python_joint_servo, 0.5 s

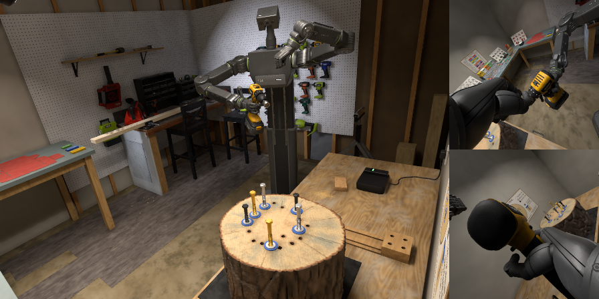R joints 74 41 -100 108 -86 -13 -107, 488 59 1220, -23 97 0, 97 22 -10, 22, tips 30 25 87, 16 83 103, 4 37 76, -8 31 72, -23 43 70. L joints 113 51 -90 91 124 -74 -15, 512 166 1381, -15 -9 -98, -50 87 0, 0, tips 30 -56 86, 17 -35 54, 5 -34 54, -8 -32 50, -18 -31 47. Torso joints 921. Base. Camera 1845 492 1566, -82 -42 -38, -41 90 -12
right.servo_j([1.283, 0.714, -1.741, 1.889, -1.510, -0.219, -1.869])
right.gripper.move(0.022)
right.move_thumb(0.030, 0.025, 0.087)
right.move_index(0.016, 0.083, 0.103)
right.move_middle(0.004, 0.037, 0.076)
right.move_ring(-0.008, 0.031, 0.072)
right.move_little(-0.023, 0.043, 0.070)
left.servo_j([1.966, 0.899, -1.578, 1.584, 2.171, -1.292, -0.263])
left.gripper.move(0.000)
left.move_thumb(0.030, -0.056, 0.086)
left.move_index(0.017, -0.035, 0.054)
left.move_middle(0.005, -0.034, 0.054)
left.move_ring(-0.008, -0.032, 0.050)
left.move_little(-0.018, -0.031, 0.047)
torso.move(0.921)
base.move(0.000, 0.000, 0.000)

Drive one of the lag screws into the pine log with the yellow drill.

right.servo_j([1.295, 0.718, -1.741, 1.891, -1.490, -0.203, -1.895])
right.gripper.move(0.008)
right.move_thumb(0.027, 0.066, 0.066)
right.move_index(0.017, 0.075, 0.105)
right.move_middle(0.004, 0.036, 0.042)
right.move_ring(-0.008, 0.035, 0.039)
right.move_little(-0.018, 0.035, 0.037)
left.servo_j([1.965, 0.897, -1.579, 1.585, 2.170, -1.290, -0.262])
left.move_thumb(0.029, -0.055, 0.086)
left.move_little(-0.018, -0.031, 0.046)
base.move(0.025, -0.033, 0.067)
